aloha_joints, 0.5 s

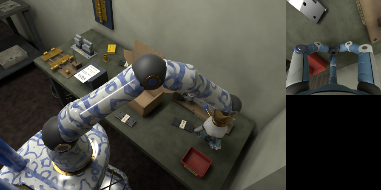R joints 46 48 -14 79 12 54 17, 377 -455 36, 0 0 -100, 17 -98 0, 26, tips 0 -20 132, 19 10 133, -18 10 133. Torso joints 511. Base. Camera -105 -333 810, 58 24 -78, 42 -91 4
[0.811, 0.842, -0.238, 1.382, 0.211, 0.941, 0.298, 0.18, 0.000, -0.020, 0.132, 0.019, 0.010, 0.133, -0.018, 0.010, 0.133, 0.511, 0.000, 0.000, 0.000]

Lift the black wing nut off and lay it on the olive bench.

[0.816, 0.891, -0.229, 1.392, 0.222, 0.881, 0.292, 0.08, 0.000, -0.014, 0.129, 0.007, 0.004, 0.127, -0.006, 0.005, 0.126, 0.511, 0.000, 0.000, 0.000]
